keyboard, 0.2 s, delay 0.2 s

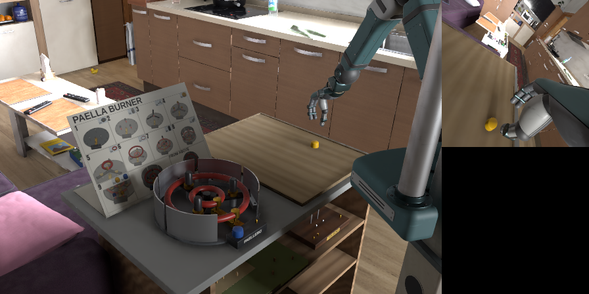R 350 633 1433, 0 100 0, -33 0 94, 45, tips 15 17 124, 24 77 125, 7 77 125. Base. Camera 751, 0 46 89, 100 -1 0

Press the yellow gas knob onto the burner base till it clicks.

> d1 f26 s1 e1 x1
